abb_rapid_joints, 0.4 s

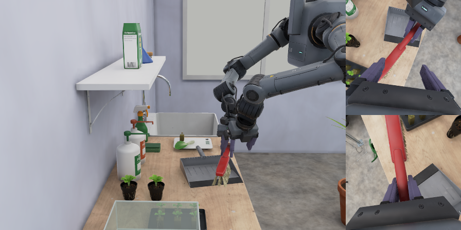R joints 52 6 -88 82 -51 -31 -110, 387 151 151, 10 41 -91, 97 -24 0, 26. L joints 39 77 -66 117 -49 1 -137, 371 282 237, 12 -48 -87, -97 -23 0, 94. Torso joints 693. Base. Camera 564 1444 688, 4 -96 -27, -100 -4 -1
T_ROB_R: MoveAbsJ [52.2,6.0,-88.4,82.1,-51.3,-31.5,-110.3], vmax, fine, tool0;
T_ROB_R: g_MoveTo 26.2;
T_ROB_L: MoveAbsJ [39.1,77.1,-65.7,116.5,-49.2,0.8,-136.7], vmax, fine, tool0;
T_ROB_L: g_MoveTo 94.0;
Set_torso [693.4];
Set_base [0.0,0.0,0.0];

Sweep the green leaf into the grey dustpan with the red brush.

T_ROB_R: MoveAbsJ [52.1,6.3,-88.4,82.4,-50.7,-31.4,-110.7], vmax, fine, tool0;
T_ROB_R: g_MoveTo 0.4;
T_ROB_L: MoveAbsJ [39.1,77.1,-65.7,116.5,-49.3,0.9,-136.7], vmax, fine, tool0;
Set_base [10.7,-117.4,0.0];
